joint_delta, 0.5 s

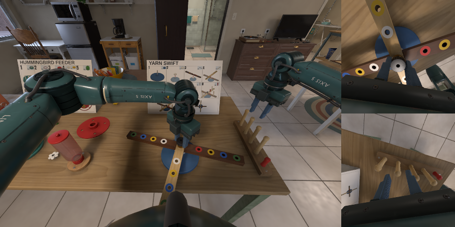R joints 86 49 -78 74 -95 97 -97, 549 -348 1009, 1 1 -100, -86 -51 -1, 36. L joints 93 11 -97 92 -88 83 -145, 423 -25 961, 0 0 -100, -72 -69 0, 32. Torso joints 415. Base. Camera 115 3 1353, 77 3 -64, 4 -100 0

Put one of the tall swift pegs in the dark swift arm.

R500501500500500500500500 L499499503499499503396468
